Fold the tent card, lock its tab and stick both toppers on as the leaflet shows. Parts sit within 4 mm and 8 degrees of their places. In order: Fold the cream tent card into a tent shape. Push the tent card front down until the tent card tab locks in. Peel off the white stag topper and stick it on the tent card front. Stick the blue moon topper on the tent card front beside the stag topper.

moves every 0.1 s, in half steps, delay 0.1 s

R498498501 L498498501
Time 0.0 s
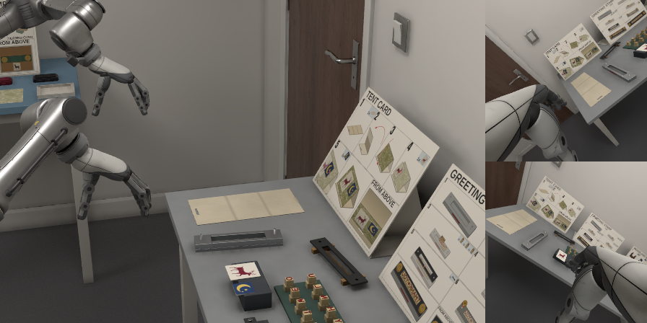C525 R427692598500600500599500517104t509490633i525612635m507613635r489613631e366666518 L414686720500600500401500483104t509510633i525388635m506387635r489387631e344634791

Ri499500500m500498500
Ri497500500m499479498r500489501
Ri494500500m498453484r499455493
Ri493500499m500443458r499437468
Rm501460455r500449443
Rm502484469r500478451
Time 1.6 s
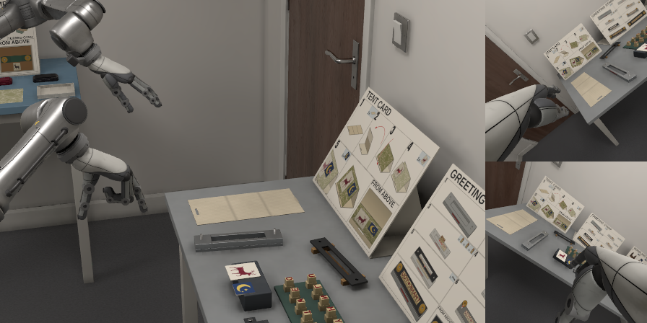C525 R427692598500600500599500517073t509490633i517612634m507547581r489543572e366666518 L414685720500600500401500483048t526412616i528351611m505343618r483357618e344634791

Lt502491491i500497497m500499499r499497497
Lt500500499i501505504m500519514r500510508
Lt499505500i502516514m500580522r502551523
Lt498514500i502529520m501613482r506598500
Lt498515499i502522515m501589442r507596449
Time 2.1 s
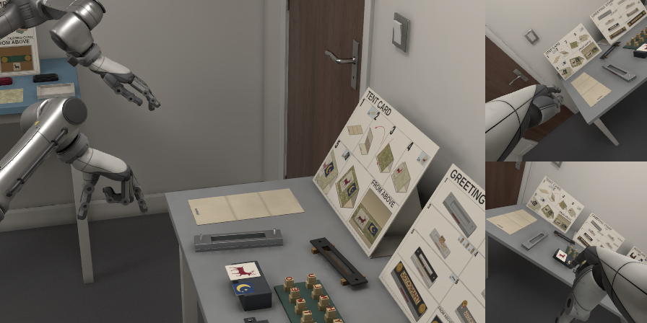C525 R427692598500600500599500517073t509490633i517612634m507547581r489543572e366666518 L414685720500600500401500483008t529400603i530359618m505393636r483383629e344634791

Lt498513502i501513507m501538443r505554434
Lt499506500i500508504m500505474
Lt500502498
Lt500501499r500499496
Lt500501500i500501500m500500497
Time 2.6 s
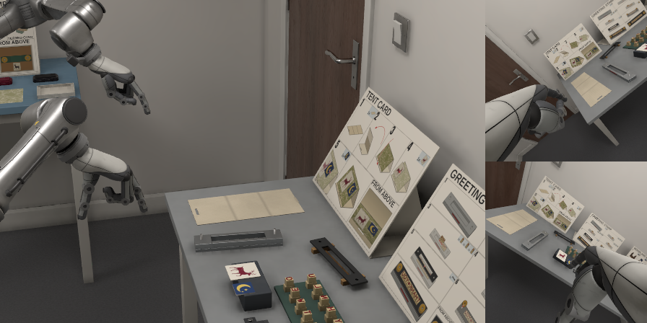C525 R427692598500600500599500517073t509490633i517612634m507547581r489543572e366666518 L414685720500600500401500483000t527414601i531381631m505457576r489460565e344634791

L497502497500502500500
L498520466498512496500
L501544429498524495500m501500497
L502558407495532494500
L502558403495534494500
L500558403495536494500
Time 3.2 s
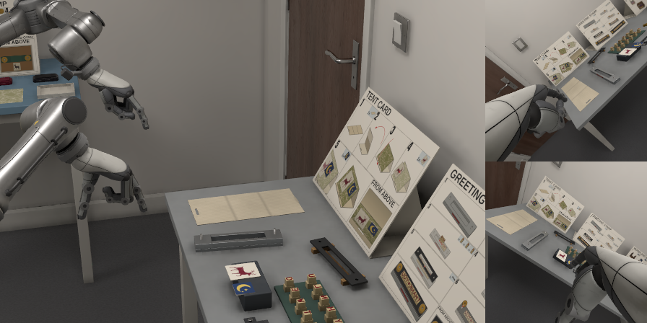C525 R427692598500600500599500517073t509490633i517612634m507547581r489543572e366666518 L415693708502600498400502497000t527414601i531381631m506457574r489459563e351639787

L500558403494536492500m500500497
L500558403494534492500
L502558403494534492500
L503558404494534492500
L503558404494536492500m500500497
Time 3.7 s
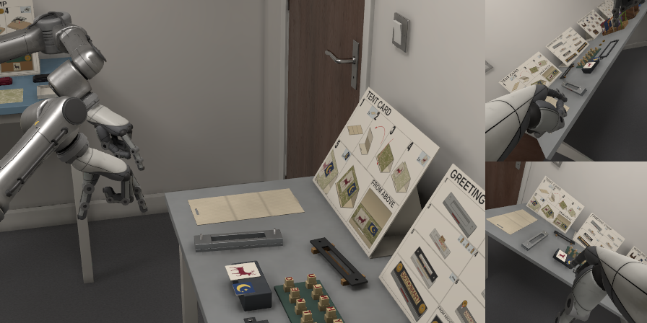C525 R427692598500600500599500517073t509490633i517612634m507547581r489543572e366666518 L416708682507600493404508528000t527414601i531381631m506457572r489459563e365651777

L501558405495534494500
L501560405493534494500
L503558404492534493500
L504560406494534492500
L504558406494534492500
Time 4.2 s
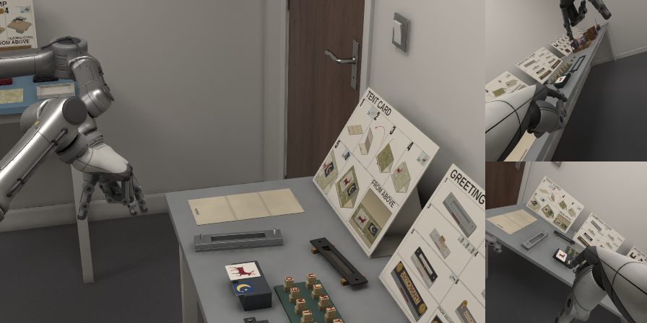C525 R427692598500600500599500517073t509490633i517612634m507547581r489543572e366666518 L417724657509599487418515555000t527414602i531381631m505456571r489459563e375665763

L503556409494534492500
L502536440495522494500
hold
L498500501
hold
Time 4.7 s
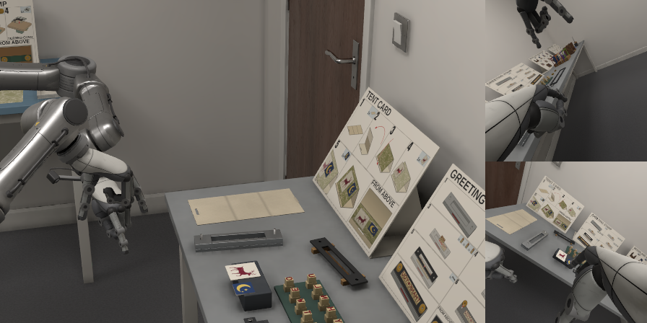C525 R427692598499600500599500517073t509490633i517612634m507547581r489543572e367666518 L418735639510598482433520571000t527415602i531381631m505456571r489459563e381673750

hold
hold
hold
L496496502
hold
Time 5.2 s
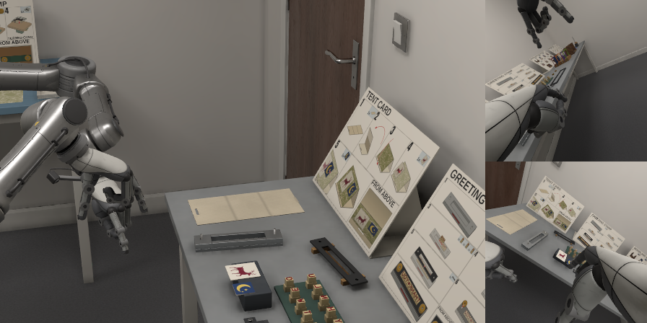C525 R427692598500600500599500517073t509490633i517612634m507547581r489543572e366666518 L419735639510598481433521571000t527415602i531381631m505456571r489459563e381673751

hold
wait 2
R495498504503500501500
R492500512508502503500
R486504524517502508500e501508502
R481506537526504515500e500508500
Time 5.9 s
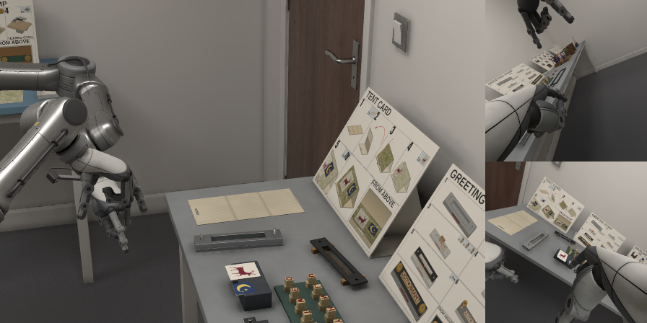C525 R427692599499600503599501517073t509490633i517612634m507547581r489543572e366666518 L418735639510598481432521571000t527415602i531381631m505456571r489459563e381673751

R474504549538508520500e497512497
R470500560547512527500e497516499
R466492566558516535500e496520500
R465478573567522542500e492522497
R467464574576528551500e490524498
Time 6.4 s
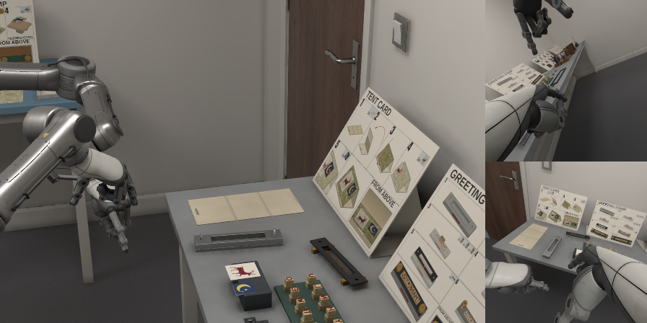C525 R420692613481591538598516511073t509490633i517612634m507547581r489543572e366669517 L418735639510598481432521571000t527415602i531381631m505456571r489459563e381673751

R478448569583534562500e487526495
R496430559588542574500e487528495
R519416542591550586500e488532497
R548410518595556595500e486532498
R580414488598560605500e483534497
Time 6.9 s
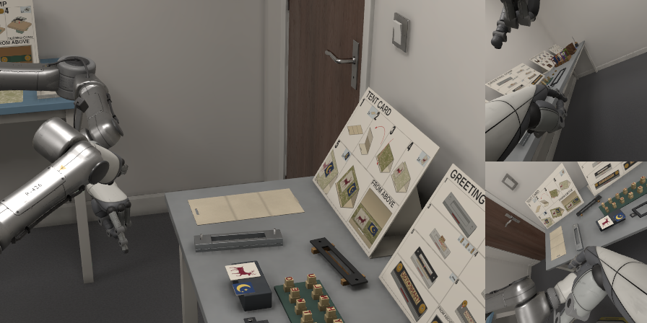C525 R417675631469524592577563510073t509490633i517612634m507547581r489543572e362674516 L418735639510598481432521571000t527415602i531381631m505456571r489459563e381673751

R612430456600564615500e480538496
R633452429603568622500e485540500
R636476421606566628500e487536499
R615494435607560625500e498528505
R583512465602550621500
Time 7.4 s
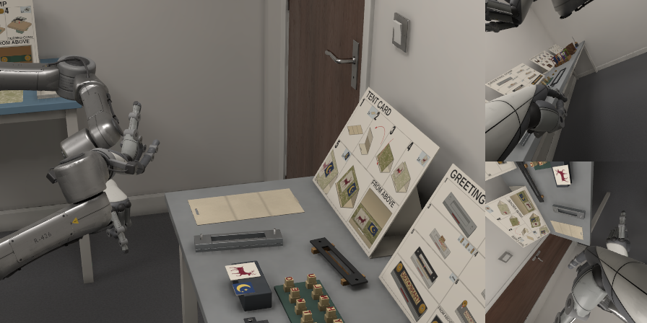C525 R448656619544446571509582557073t509490633i517612634m507547581r489543572e358681515 L418735639510598481432521571000t527415602i531381631m505456571r489459563e380673751

R551534492596542615500
R525558511586538613500
R505584520578536614500
R483606525569538614500
R465620529558538610500
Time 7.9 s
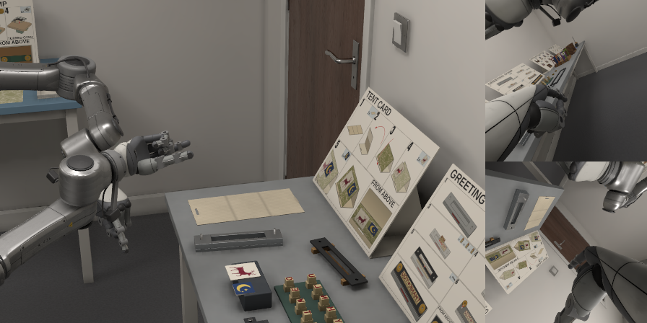C525 R464670613599496510490507599073t509490633i517612634m507547581r489543572e362685518 L418735639510598481432521571000t527415602i531381631m505456571r489459563e381673751

R458622528549540605500
R468616526542546599500
R488604523536552594500e555516550
R508590523530554585500e565512563
R520572526524554577500e570510572
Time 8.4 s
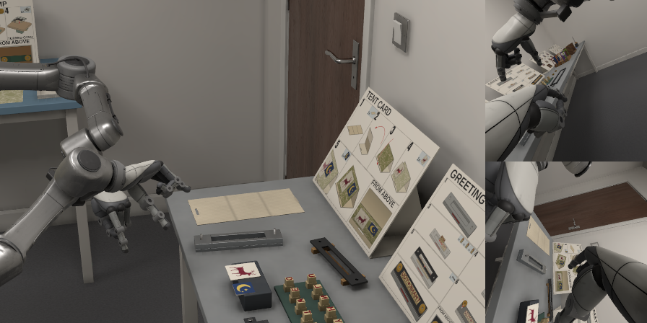C525 R456704619564577493541475588073t509490633i517612634m507547581r489543572e371690527 L418735639510598481432521571000t527415602i531381631m505456571r489459563e381673751

R519558533520552568500e568510577
R510542537514546560500e562504575
R499530538509540549500e553500568
R494520536505532540500
R493512529502524530500
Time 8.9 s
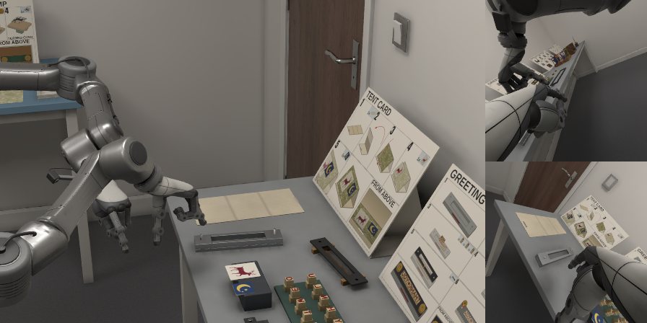C525 R457720627506600492582500558073t509490633i517612634m507547581r489543572e386691544 L418735639510598481432521571000t527415602i531381631m505456571r489459563e381673751

R494506520501516522500
R494502511500508511500
hold
hold
hold
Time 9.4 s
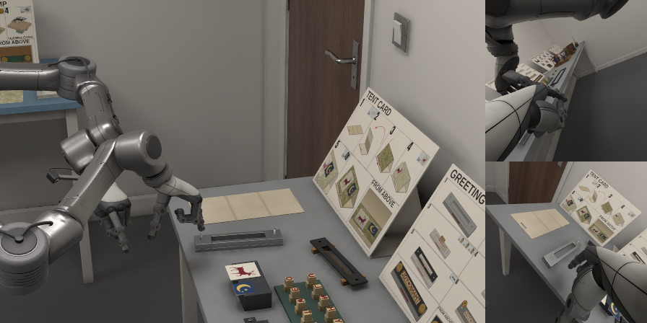C525 R456723631488599494587514547073t509490633i517612634m507547581r489543572e391691551 L418735639510598481433521571000t527415602i531381631m505456571r489459563e381673751

hold
hold
R496496502
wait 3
R497494503 L498496501
R497484503e503486507 L498486501e502482499
R498468501e502470505 L496470502e502466499
R498452501e502456505 L496452502e500454500
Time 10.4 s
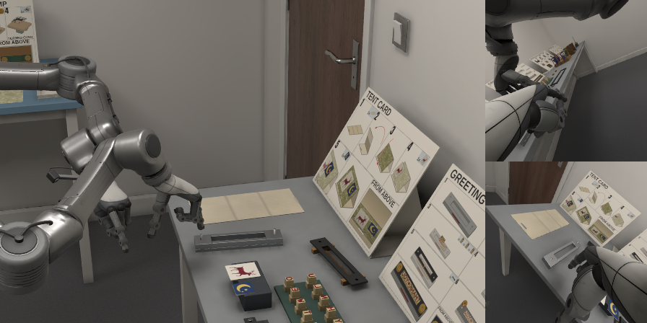C525 R455722632488599494587514547073t509490633i517612634m507547581r489543572e391690551 L419734639510598481432521571000t527415602i531381631m505456571r489459563e381672750

R496444502e504450505 L496444502e500448500
R496440502e505448506 L498440501e502444499
R498446501e504452505 L498446501e500450500
R498452501e504456505 L496454502e500458500
R499458503e502460505 L496460502e500462500
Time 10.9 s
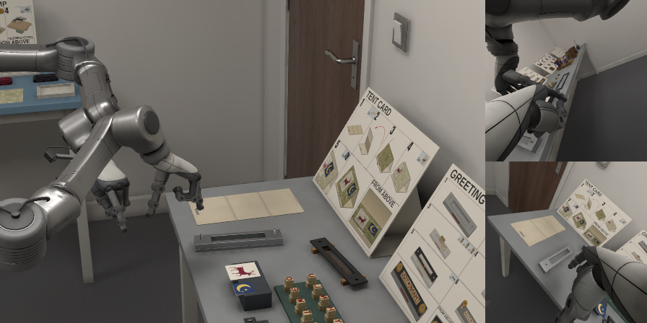C525 R455708631488599494587514547073t509490633i517612634m507547581r489543572e391678551 L418720639510598481433521571000t527415602i531381631m505456571r489459563e381658751

R497458503e502460505 L498460501e500460500
R496464502e501462506 L498464501e499464498
R496476502e500474504 L496478502e499476498
R498492501
R498500501
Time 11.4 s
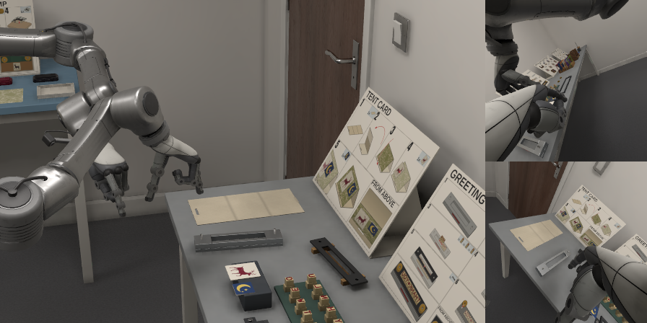C525 R455699632488599494587513547073t509490633i517612634m507547581r489543572e391668551 L418712639511598481433521571000t527415602i531381631m505456571r489459563e381649751

hold
hold
hold
B501501500
B502506498
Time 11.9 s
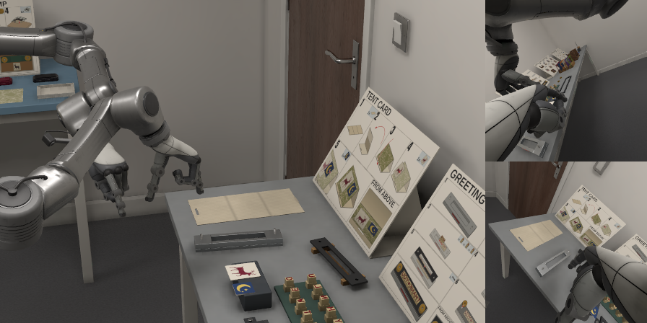C525 R455699631488599494587513547073t509490633i517612634m507547581r489543572e391668551 L418712639510598481432521571000t527415602i531381631m505456571r489459563e381649751

B505513496
R498498505498500501500 B509520494
B513527492
B516535490
B518541488
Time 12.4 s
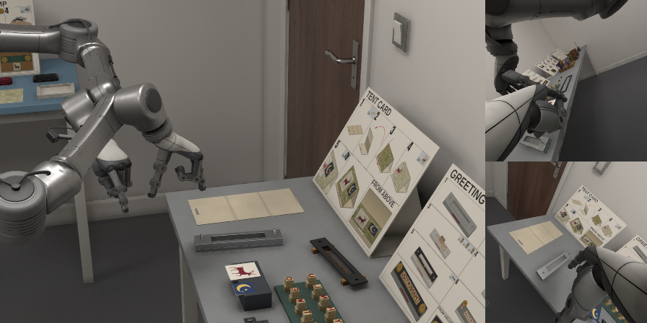C525 R457699637488599494588514545073t509490633i517612634m507547581r489543572e392668558 L420712645510598481434521572000t527415602i531381631m505456571r489459563e384649757

B521547487
B523551485
B526556484
R499498503 B528560483
L498498501 B529564482
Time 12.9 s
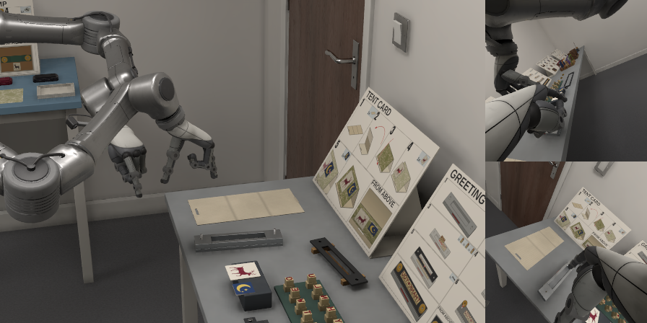C525 R463699654487599494590514541073t509490633i517612634m507547581r489543572e394668578 L427712664509598481437521575000t527415602i531381631m505456571r489459563e396649778

B530566481
B531568480
B532568480
B532569480
B531568481
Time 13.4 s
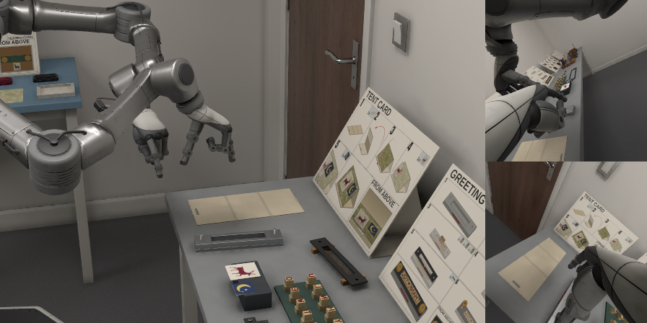C525 R473699678487599495593514535073t509490633i517612634m507547581r489543572e399668607 L438712690508598480443521579000t527415602i531381631m505456571r489459563e415649806

B530566481
B530564481
B528561482
B526557484
B524552485
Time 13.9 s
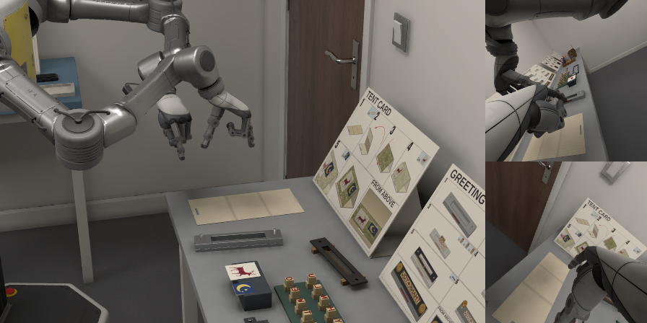C525 R485699700487599496595514528073t509490633i517612634m507547581r489543572e406668634 L450712715506598479448521583000t527415602i531381631m505456571r489459563e436649832

B522547487
B519541488
B515535490
B512529492
B509522494
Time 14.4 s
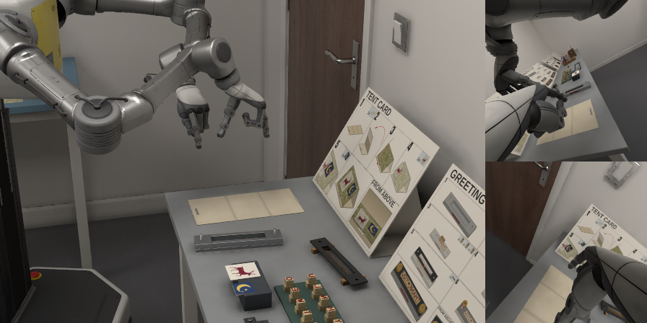C525 R494699716486599496596514524073t509490633i517612634m507547581r489543572e412668653 L460712732505598479452521585000t527415602i531381631m505456571r489459563e451649849

B507514496
hold
hold
hold
hold
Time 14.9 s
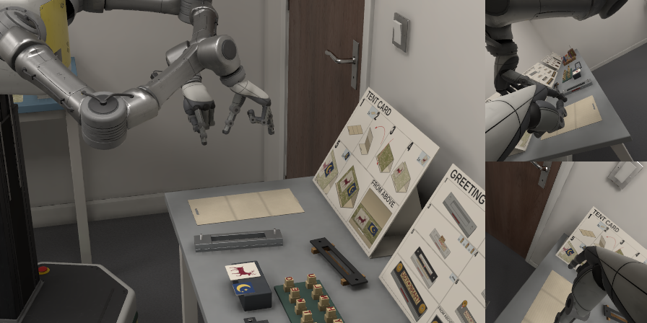C525 R497699720486599496596514523073t509490633i517612634m507547581r489543572e414668659 L463712737505598479453521586000t527415602i531381631m505456571r489459563e455649854

hold
hold
hold
hold
hold
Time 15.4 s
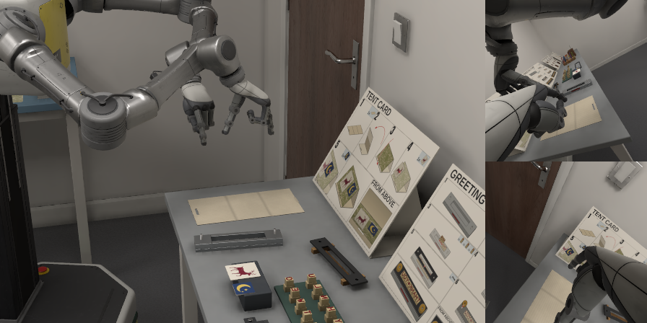C525 R497699720486599497596514523073t509490633i517612634m507547581r489543572e414668659 L463712737505598479453521586000t527415602i531381631m505456571r489459563e455649854

hold
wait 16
R503502503t500502501i499498501 L498502501
R527524506t501506501i500491502 L504526498
R552550507t502509501i500487502 L508552494
R566566510t501510500i500487500 L512566492
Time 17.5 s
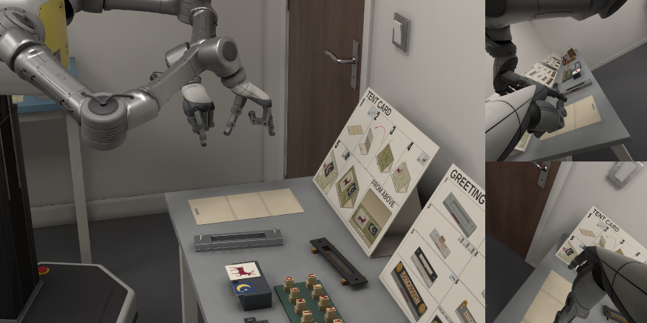C525 R499701720486599497596514523070t509492633i516609635m507547581r489543572e415668660 L463714736505598479453521586000t527415602i531381631m505456571r489459563e455650853

R568568511i500490498 L509566491
R567568512i500491495 L506560493
R562568511t501502498i500491492 L502552495
R550568508t501506499i500491490 L502546495
R536566506t502509496i500491493 L500544496
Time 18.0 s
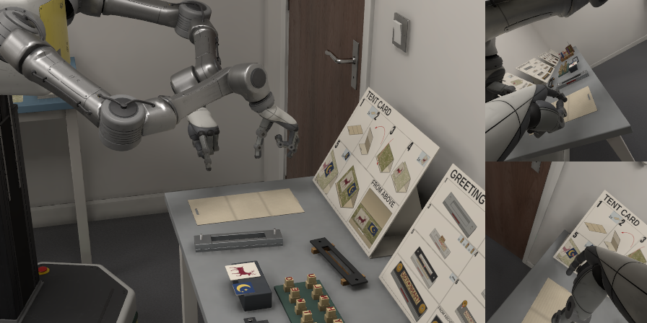C525 R516719722485599497596515523049t511503634i516588631m507547581r489543572e422674673 L466730734505598479453521586000t527415602i531381631m505456571r489459563e453660849

R519564503t502510493i500491497 L499542494
R507562501t502509490i500496499 L500542496
R501560502t502509493i500496500 L498540496
R499556503499498498500t502510496i500497500 L498538496
R497534503t501509499 L499524498
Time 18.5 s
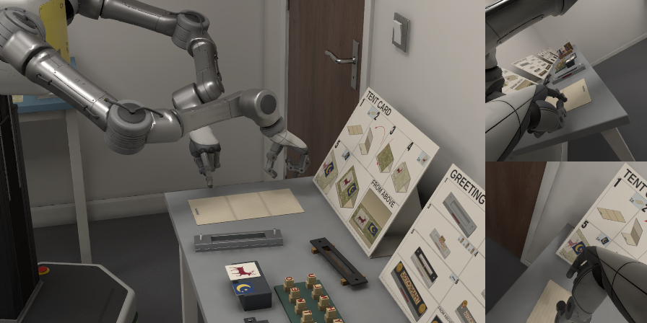C525 R521736722486599497596515523028t514518624i517577624m507547581r489543572e424681680 L466741732505598479453521586000t527415602i531381631m505456571r489459563e451668846

Rt499502502i501494498m500500499r500500499
R496498502t499494501i500499500r500500499
Rt500497499i500501500r500500501 L496498502
Rt500500498m500500501r500500501
R498498501t501503499
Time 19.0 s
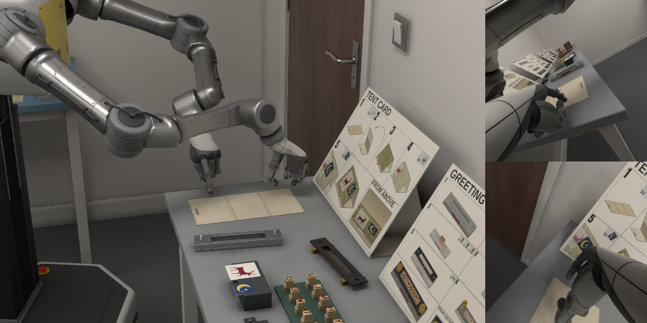C525 R521740723486599496596514523024t515520623i517574623m507547580r489543571e423683681 L466745732505598479453521586000t527415602i531381631m505456571r489459563e451670845

R498504501t501505500 L498502501
R499514498500502500500t500508499i501492498m500500498r500500498 L496510500
R499522498t500501500i500500501m500501500r500500499 L496518500
R500522500t500501500i500502501m500500501 L496520502
R496516502t500499500m500500501r500500501 L496518506
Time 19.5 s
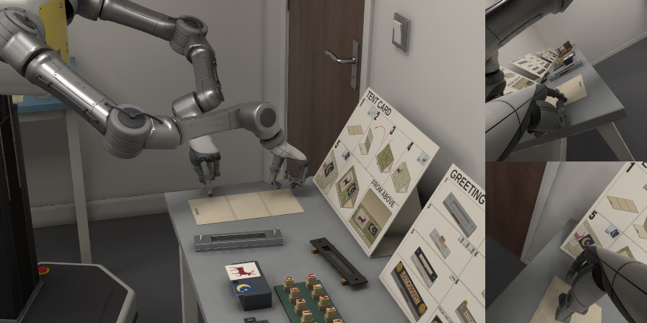C525 R522743722486599497596514523015t516527622i518571623m507547579r489543570e423684682 L466747731505598479453521586000t527415602i531381631m505456571r489459563e450671845

R494508501 L496518511
R488502499 L496518511501500502500
R488502497 L497514508
R488496497501500502500i499500500 Li499505502
R490490498501500506500 Li498509504
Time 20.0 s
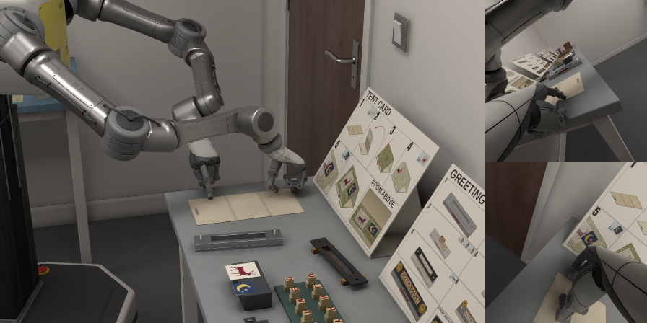C525 R520746722487599497596514523019t516527622i518576624m507547580r489543571e422685682 L466750733505597477453522586000t527415602i532375628m505456571r489459563e449674846

R493480499498500510500e517476503 Li498510505
R496468500497500512500i501494498 Li497511505
R495460498495500518500i501493498 Li497510504
R490458498494500520500i501492498 Li497512505
R486456498495500522500i501491497
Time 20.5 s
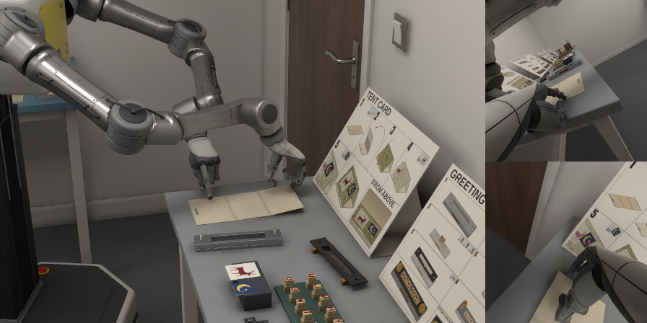C525 R519740722478597495595522523021t516526622i517580625m507547580r489543571e425680682 L466750732505597477454523586000t527415602i533375629m505456571r489459563e449674846

R481456497495500524500i501490497 Li497512505
R478458495494500525500 Li496513505
R473464494494500525500i501491498 Li496514505
R469472494495500518500t501503500i500501501 Li496515505
R468482492498500510500t500502500i500501501 Li496516505
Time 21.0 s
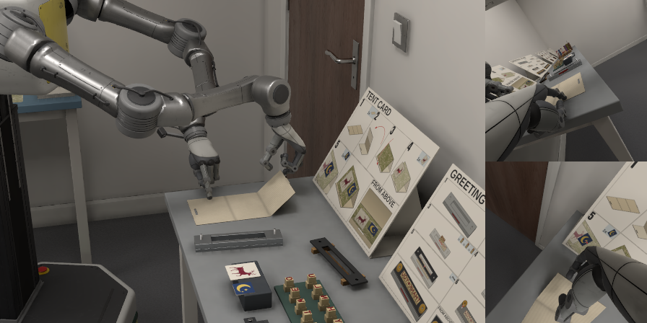C525 R514729720460591491589541521017t516526622i518573622m507547580r489543571e431671685 L466750732505597476454523586000t527415602i533377629m505456571r489459563e449674846

R471494493499500503500t500504500i500499501m500500498r500500498 Li495517505
R473510493501500497500t500503499m500500496r500500497 Li495517506
R475516494502500490500t500504499i500495499r500500497 Li495518506
R473514493504500480500t500505499i500495499m500500497r500500497 Li496518506
R468510492507500471500t500505499i501495499m500500497r500500497 Li496519505
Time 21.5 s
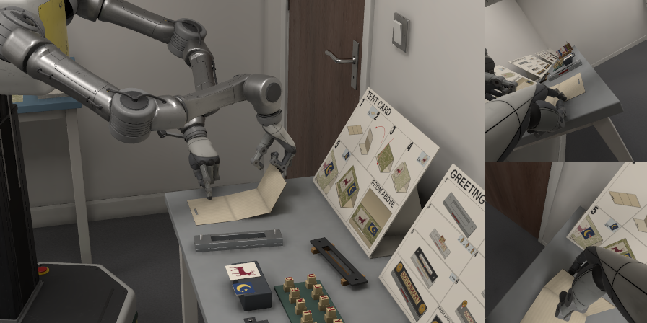C525 R508729718460591490589541521012t517531621i518571623m507547577r489543569e426673678 L466750732505597476454523586000t527415602i531378630m505456571r489459563e449674846

R464506492509500465500t500504499i501495499m500500497r500500497
R462502493510500465500t500505499i501495499m500500497r500501497 Li496520506
R460502494510500465500t500505499i501495499m500500497r500501497
R458500495509500465500t500504500m500500497r500501497e423536451
R457494493509500465500t500503500i500496500m500500497r500501497 Li496520505
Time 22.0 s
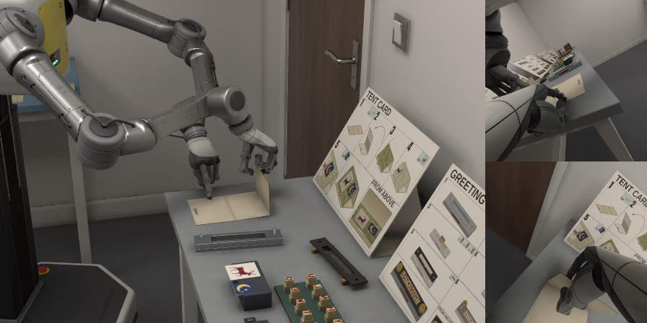C525 R500731717488599497597513523001t518538620i519564621m507547572r489544564e408683663 L466750732505597476454524586000t527415602i531379630m505456571r489459563e449674846

R453482493510500465500t500503500m500501498
R448466491510500463500t499503500i500496500m500501498r500501499 Li496521505
R438456489509500465500t500503500i501496499m500501499r500501499
R429456484509500465500t500504500i501496499m500501499
R417464482509500465500t500505499i501495499 Li497518505
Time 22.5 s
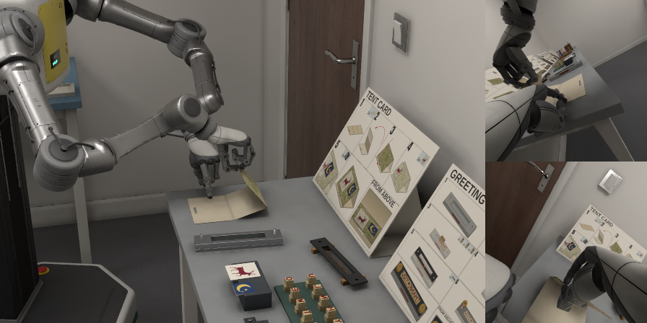C525 R489725714519598504595480522000t518542621i519561622m507548568r489546561e386691652 L466749732505597476454524585000t527415602i530383631m505456571r489459563e449674847

R410478479509500465500t500505498
R408494480509498465500t500506498i500494498
R410510479509498465500t500505498 Li497517504
R422522482508500468500m500500501 Li498516504
R440528488506500473500t499496502i499503502m500499504r500499503
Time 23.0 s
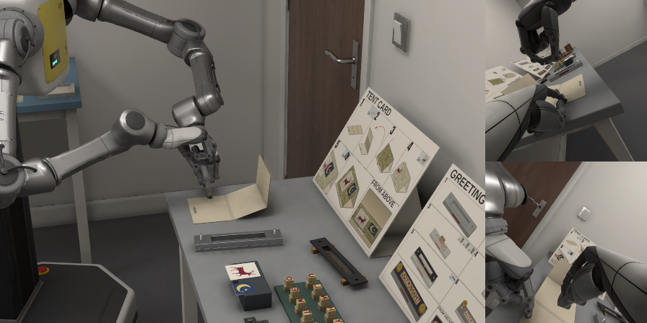C525 R468720709548587512585451520000t519545620i520558622m507549568r489546560e350702650 L466749732505597475454524585000t527415602i530383632m505456571r489459563e449674847

R466520493504500485500t500500502i500500502m500498513r500497511 Li498515504
Rt500502502i500498502
R500502500i500496500 Li498514504
Rt500502499i500497499m500501501
Rt501504498i501496498m500501498r500501498 L498498501500500500500
